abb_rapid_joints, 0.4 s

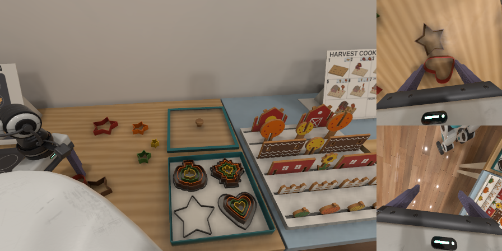R joints 155 77 -118 117 -61 115 -102, 300 -369 324, 0 0 -100, 56 83 0, 128. L joints 89 132 -109 126 -102 73 -66, 140 528 21, 0 0 -100, -87 -49 0, 96. Torso joints 397. Base. Head 40 40. Camera 135 55 526, 58 49 -64, 65 -76 0
T_ROB_R: MoveAbsJ [155.0,77.5,-117.7,117.5,-60.6,115.4,-102.4], vmax, fine, tool0;
T_ROB_R: g_MoveTo 128.0;
T_ROB_L: MoveAbsJ [89.1,132.3,-109.2,125.8,-101.6,73.4,-65.6], vmax, fine, tool0;
T_ROB_L: g_MoveTo 96.3;
Set_torso [397.4];
Set_base [0.0,0.0,0.0];
Set_head [40.2,40.1];

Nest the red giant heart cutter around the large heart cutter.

T_ROB_R: MoveAbsJ [155.0,77.6,-117.8,117.5,-60.6,115.4,-102.4], vmax, fine, tool0;
T_ROB_L: MoveAbsJ [88.5,133.7,-103.6,127.5,-98.4,77.5,-66.1], vmax, fine, tool0;
T_ROB_L: g_MoveTo 88.7;
Set_head [40.1,40.1];
